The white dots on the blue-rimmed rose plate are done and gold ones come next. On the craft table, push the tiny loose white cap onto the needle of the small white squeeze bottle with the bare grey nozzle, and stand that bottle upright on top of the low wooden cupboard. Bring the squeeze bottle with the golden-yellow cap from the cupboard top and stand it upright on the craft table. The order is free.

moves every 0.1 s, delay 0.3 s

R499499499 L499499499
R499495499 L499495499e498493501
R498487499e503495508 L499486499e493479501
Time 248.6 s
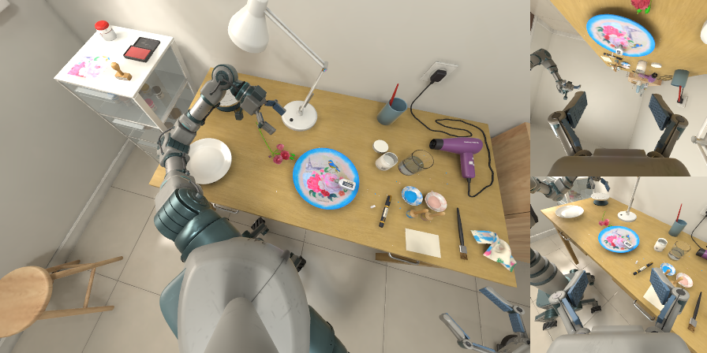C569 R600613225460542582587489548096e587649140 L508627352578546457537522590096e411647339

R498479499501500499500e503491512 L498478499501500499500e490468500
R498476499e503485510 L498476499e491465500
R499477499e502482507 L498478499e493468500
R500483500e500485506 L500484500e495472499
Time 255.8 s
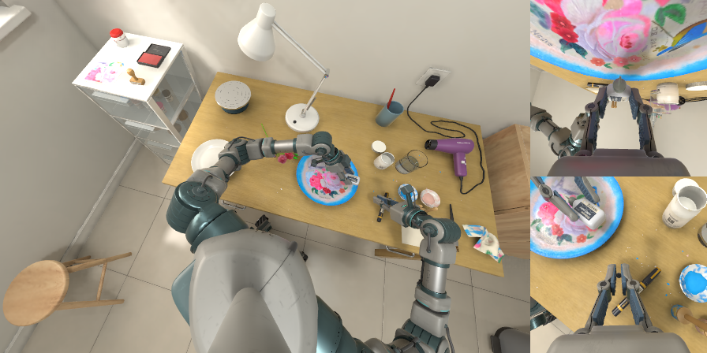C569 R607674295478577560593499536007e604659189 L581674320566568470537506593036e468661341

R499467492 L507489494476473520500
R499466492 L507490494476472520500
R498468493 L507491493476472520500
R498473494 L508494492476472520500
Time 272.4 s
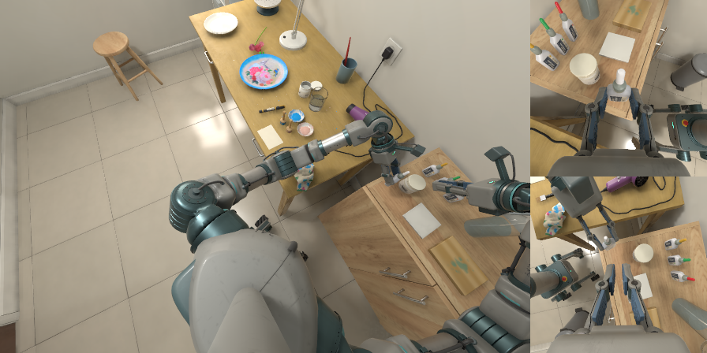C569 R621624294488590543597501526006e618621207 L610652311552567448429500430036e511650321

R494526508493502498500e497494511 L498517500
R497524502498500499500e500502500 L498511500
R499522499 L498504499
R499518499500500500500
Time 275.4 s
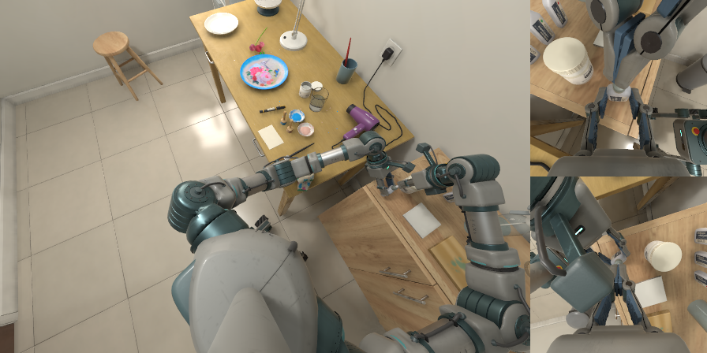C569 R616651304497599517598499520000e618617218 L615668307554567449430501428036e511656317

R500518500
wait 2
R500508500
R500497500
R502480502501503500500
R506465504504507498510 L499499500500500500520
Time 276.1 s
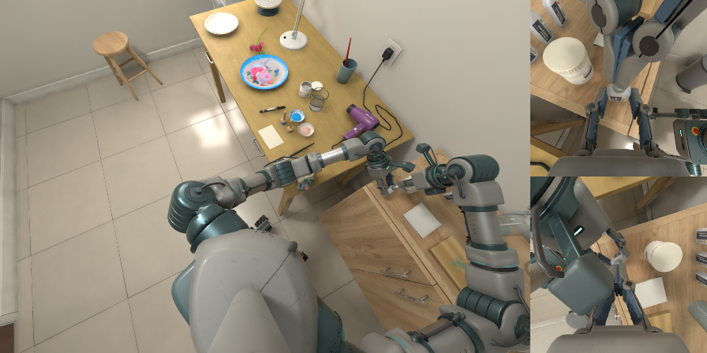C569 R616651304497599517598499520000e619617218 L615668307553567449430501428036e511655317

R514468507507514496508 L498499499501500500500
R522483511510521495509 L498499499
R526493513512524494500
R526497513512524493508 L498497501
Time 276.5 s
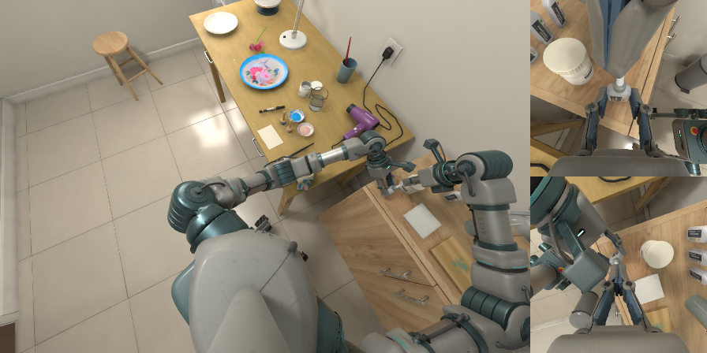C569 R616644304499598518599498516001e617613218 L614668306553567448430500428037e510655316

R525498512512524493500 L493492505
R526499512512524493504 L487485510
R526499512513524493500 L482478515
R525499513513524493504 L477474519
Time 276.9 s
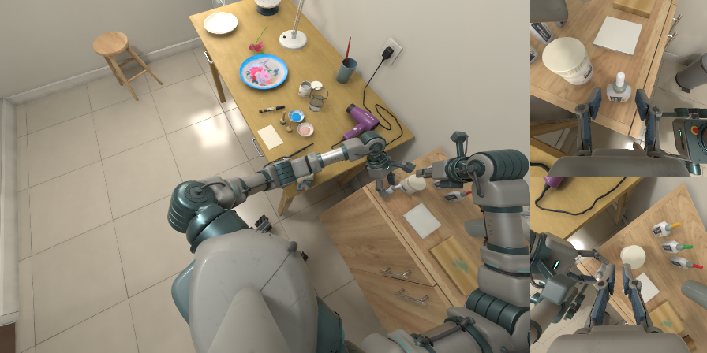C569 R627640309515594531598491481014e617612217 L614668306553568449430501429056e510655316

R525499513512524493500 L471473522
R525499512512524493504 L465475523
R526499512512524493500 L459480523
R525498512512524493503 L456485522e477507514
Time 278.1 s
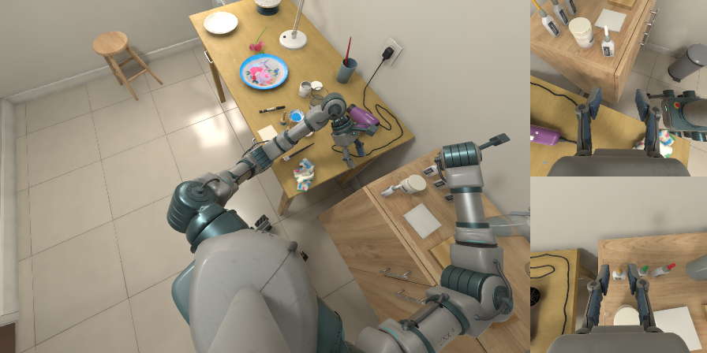C569 R658643322568568528538500408030e613618228 L578649328553568449430501428056e488660333

hold
R500506500 L493497502
R501514500499500499500 L485495506e487497510
R502520500 L477494510e478495516
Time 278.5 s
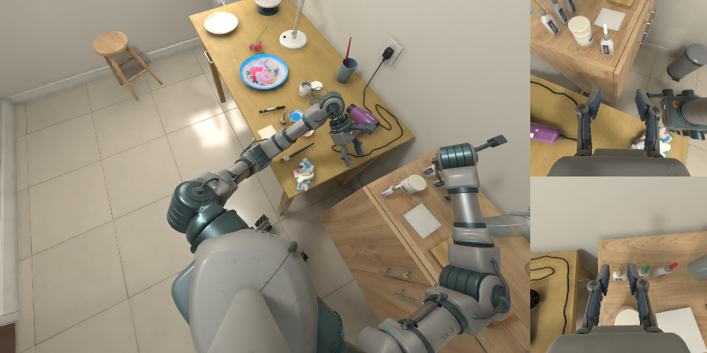C569 R658644323568568528538501407030e613619228 L577648329553568449430501428056e487659334

R503522501500500499500 L471492513e472492519
R504520501 L466491516e468492519
R503517501 L462490517e468493516
R503513501 L460490518e464490517
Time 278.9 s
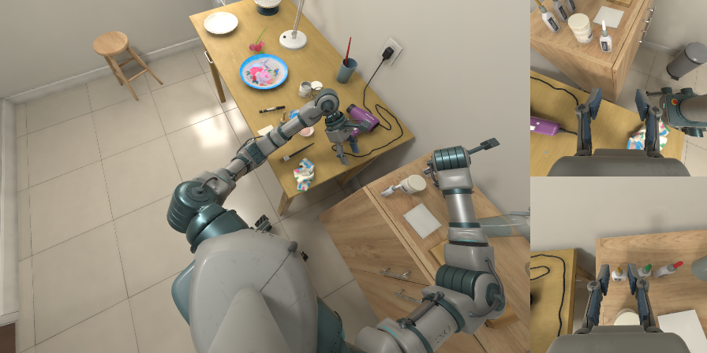C569 R659650323569567527537500407030e612622229 L572647331553568449430501428056e482658338

R502509501 L460489518e464489515
R501505500 L460489518e464487513
R500500499500500499483 L460490517e463486512
L460489518
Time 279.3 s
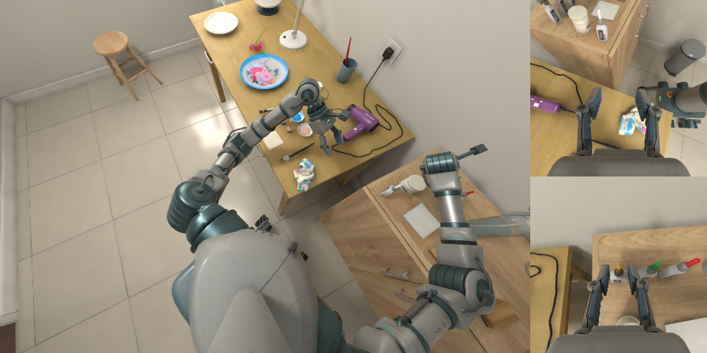C569 R662658324569567528537500407030e612625229 L556643339553568449430501428056e466655345

L461489518
L462490517e467485505
R499497499 L463490516e466482505
R499492499 L467490514
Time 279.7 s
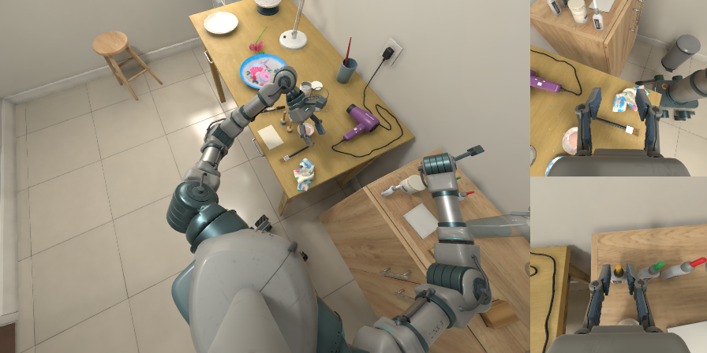C569 R662660324570566527537499407019e612626229 L539639347554567449430501428056e450650350

R500485499500500500494 L473492512
R500480498 L480495509
R500477498 L486496505e490492501
R500479498 L493497501e494493501
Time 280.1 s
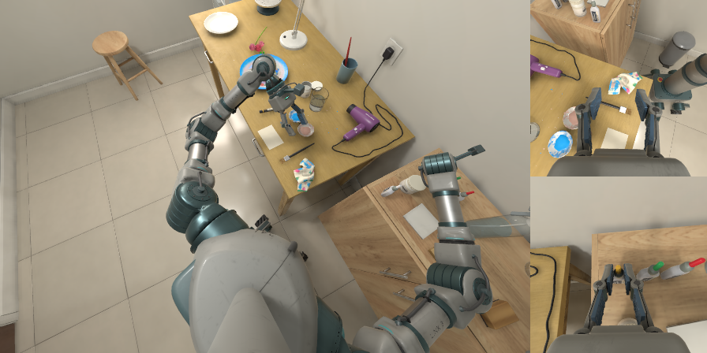C569 R662658324570566527537499407017e612625229 L524635354554567449430501428056e435643352

R500485498
R500492498
hold
L500498499
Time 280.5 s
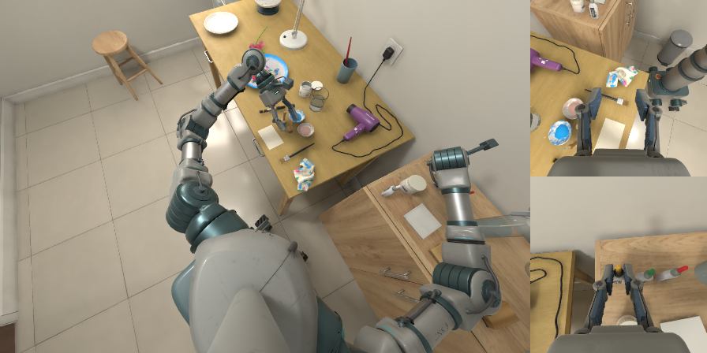C569 R662650324569567527537499407017e613621230 L517634357553567449430501428056e429640351

hold
hold
hold
R500499498
R501499497 L500498498
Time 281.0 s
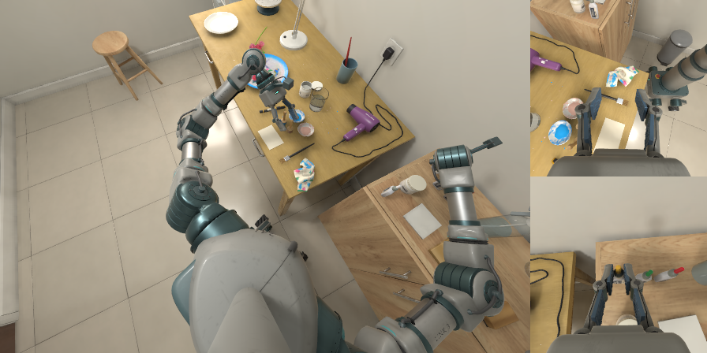C569 R662649324570567527537499407017e613621230 L517634358553567449430501428056e429640351

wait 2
L500499498
hold
R498494499
R493487500
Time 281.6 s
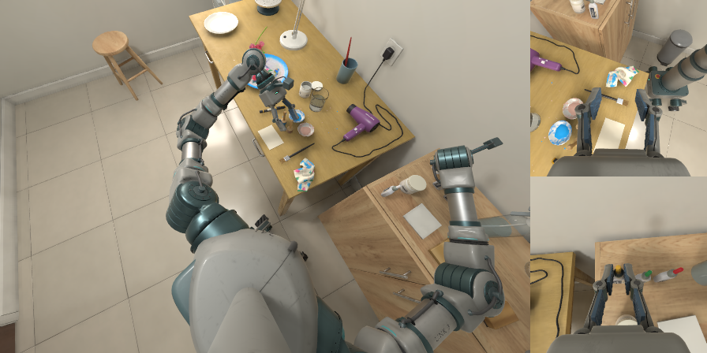C569 R663649323570567527537499407017e613621229 L517634358553567449430501428056e430640352

R486477501
R480468503
R472467505500499501500
R461473508501496501500
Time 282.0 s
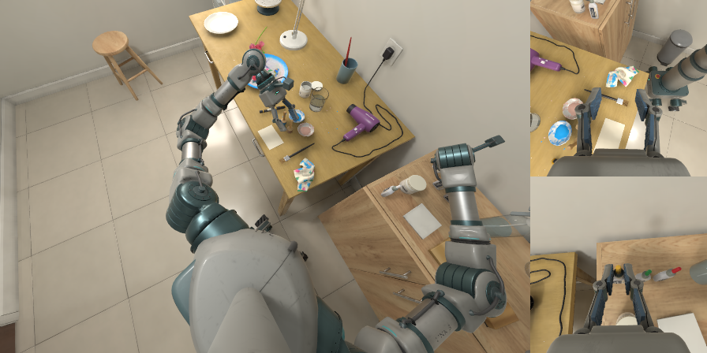C569 R661645324569566527537499407017e613620230 L517634357553567449430501428056e429640351

R453483510501494500500
R450493511500493500500
R449500511499492500500
R448504511500491500500
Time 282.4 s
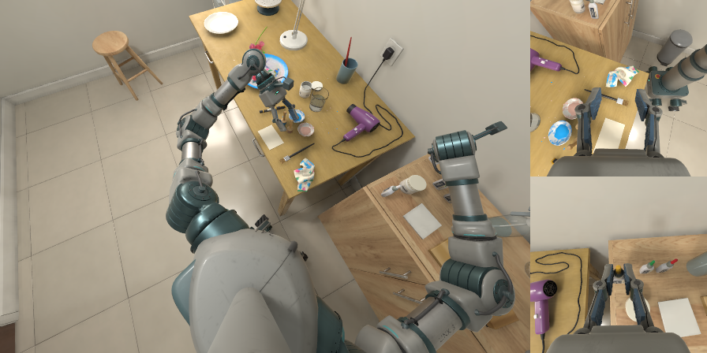C569 R647633327568566531541500409017e613615232 L517634357553567449430501429056e429640351

R447505511500491501500
R448504511500491501500
R448504512500491500500e490502516
R448505511500491500500e489500517
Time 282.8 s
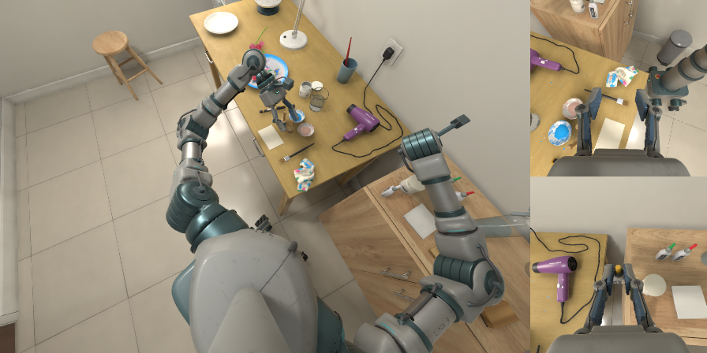C569 R625633332564566539552500415017e611616235 L517634357553567449430501429056e430640351

R448504511500491500500e489493517
R449504511500491501500e488492518
R449506510500491501500
R450510510500491500500
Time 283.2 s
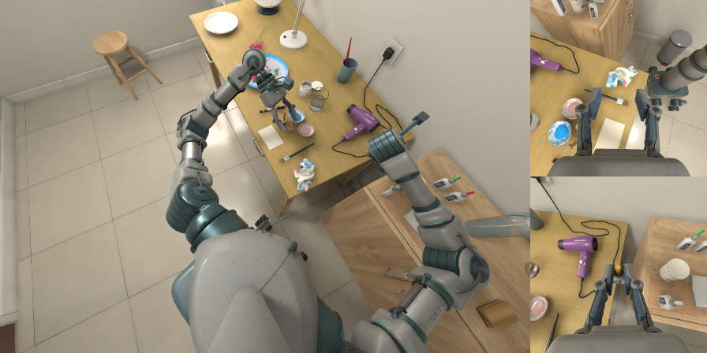C569 R602636338558566547563500422017e607617242 L517634357553567449430501429056e430640351

R452515510500492500500
R455522509501494500500e482508518
R461531507501496500500e484505515
R470539505500497501500e485510513
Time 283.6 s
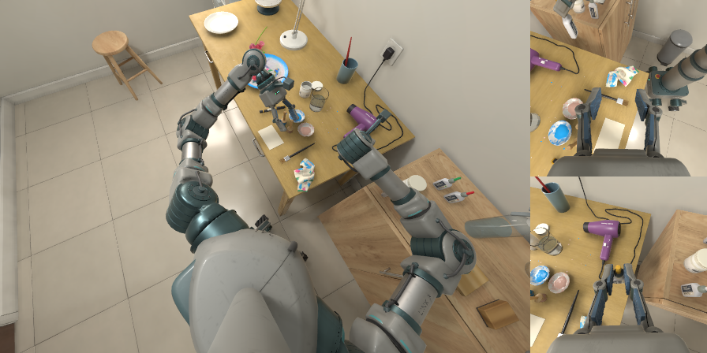C569 R580640343552566554573500431017e601616250 L517634357553567449430501429056e430640351

R479541503
R487539502e489514507
R493531500e493504505
R497522498e496504502
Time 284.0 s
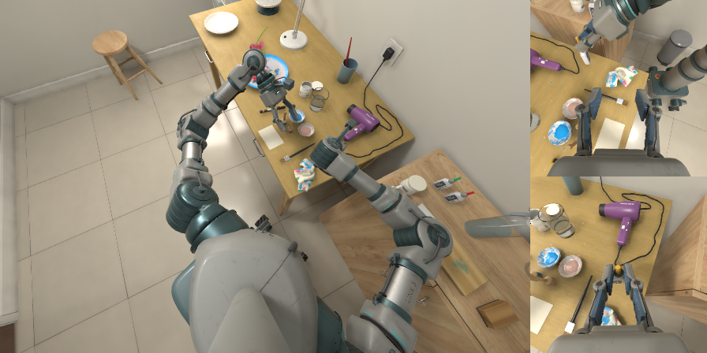C569 R565655346549566557576500435017e594619256 L518634357553567449430501428056e430640351

R499514498
hold
hold
hold
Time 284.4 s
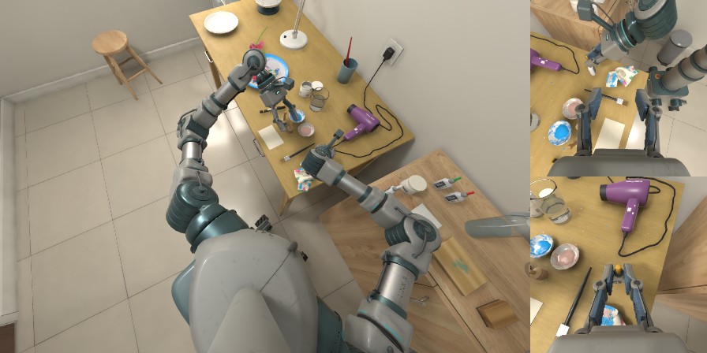C569 R562668347548567557576500435017e591624258 L518634357553567449430501428056e430640351

hold
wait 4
R500501499
R500503499
R500504499
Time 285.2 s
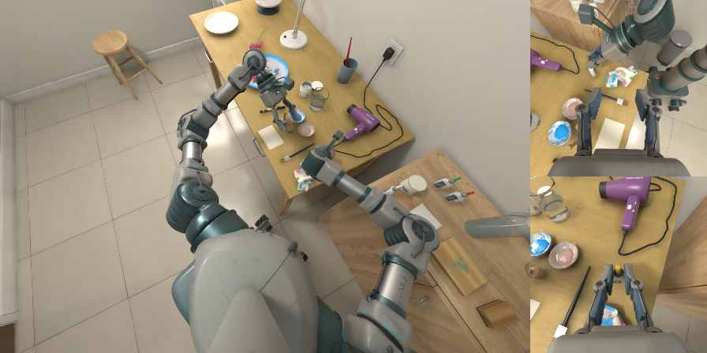C569 R562669347548567557576500435017e591625258 L518634357553567449430501428056e430640351

R500503498
R500503498
R500503498
R500504499
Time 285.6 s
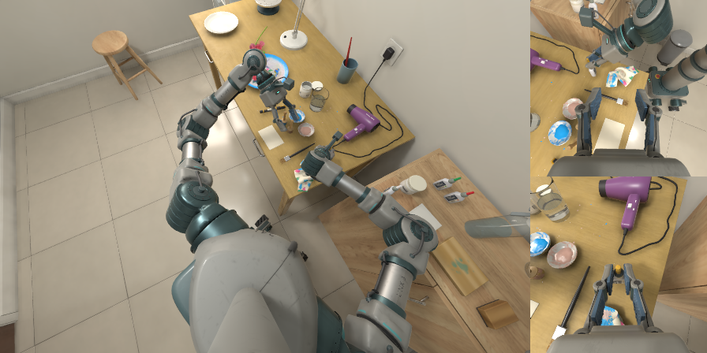C569 R562670347548567557576500435017e591625258 L518634357553567449430501428056e430640351

R500498499
hold
hold
hold
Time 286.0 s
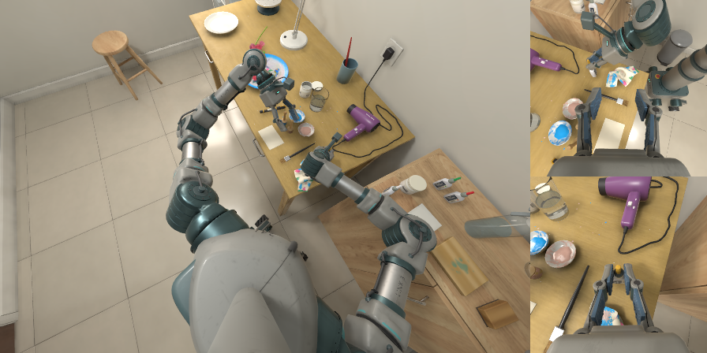C569 R562672347548566557576500435017e591626258 L518634357553567449430501428056e430640351

hold
hold
R500499498500500500525
hold
hold
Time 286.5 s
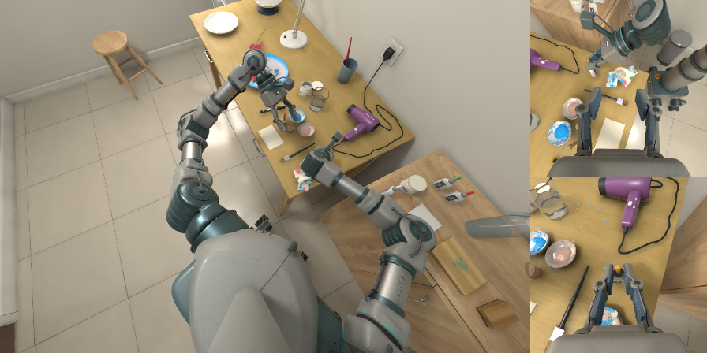C569 R562672347548567557576500435017e591626258 L518634357553567449430501428056e430640351

R500498499
R499497498
R496493494
R492487489
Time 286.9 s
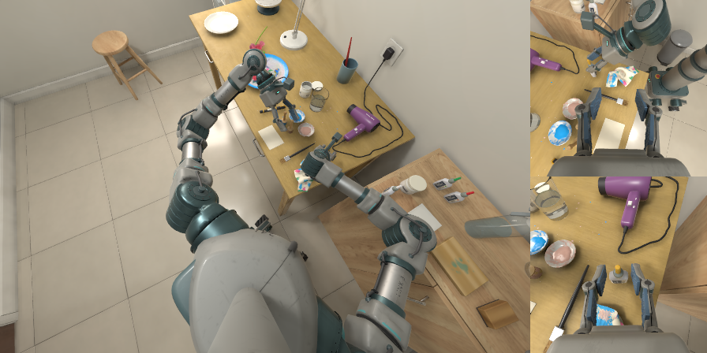C569 R562672347548567557576500435042e591626258 L518634357553567449430501428056e430640351

R487479484e501489502
R484473481e501476504
R484466479e501470505
R484460479e500463505
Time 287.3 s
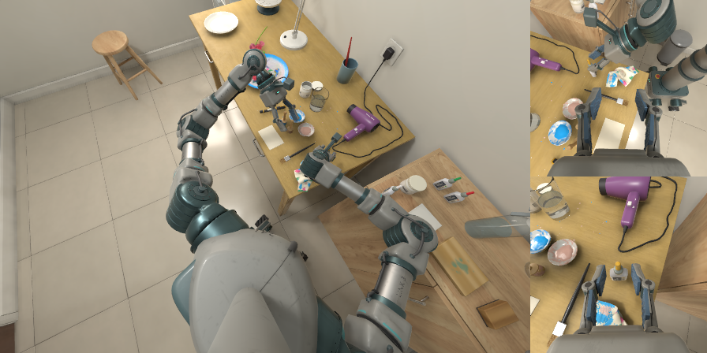C569 R560669345548567557576500435042e591625258 L518634357553567449430501428056e430640351

R485461481e498466504
R487464485e497468503
R490473488e495470503
R494481491500501500500e496479502
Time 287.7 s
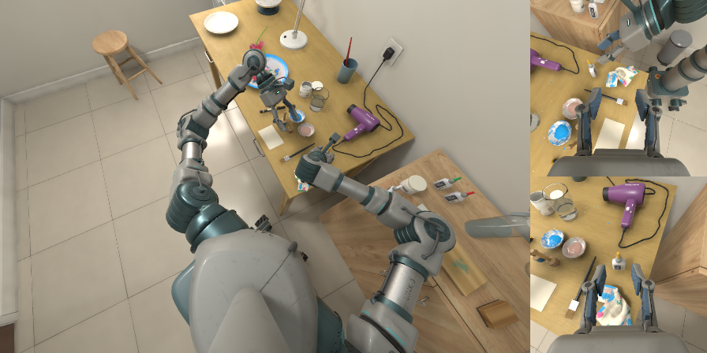C569 R553656337548566557576500436042e592613259 L518634357553567449430501428056e430640351

R497489495
hold
hold
hold
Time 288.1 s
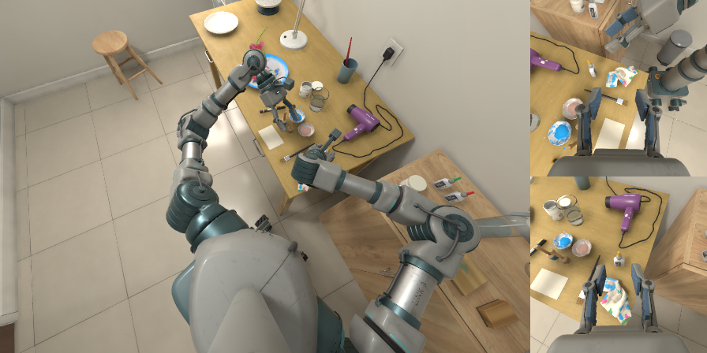C569 R549644332548566557576500435042e591601260 L518634357553567449430501428056e431640351

hold
hold
hold
hold
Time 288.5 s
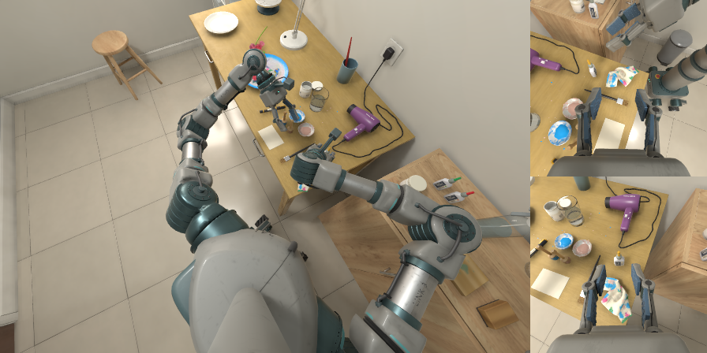C569 R549643331548566557576500435042e591600260 L518634357553567449430501428056e430640351

hold
hold
hold
hold
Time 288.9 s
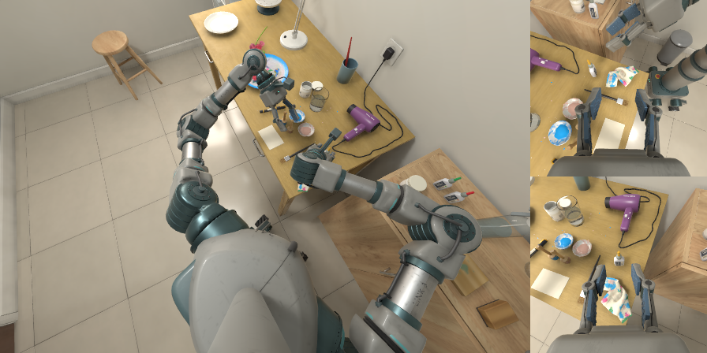C569 R549643331548566557576500435042e591600260 L518634357553567449430501428056e430640351

done
